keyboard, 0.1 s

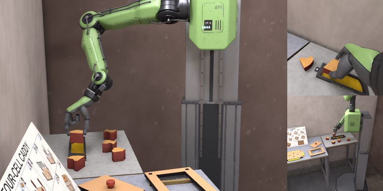R -258 374 1340, 4 97 -26, -99 0 -14, 27, tips 15 18 124, 15 76 126, 6 45 63, -10 43 56. Base. Camera 474, 0 17 98, 100 1 0

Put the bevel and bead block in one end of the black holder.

> f5 q1 x15
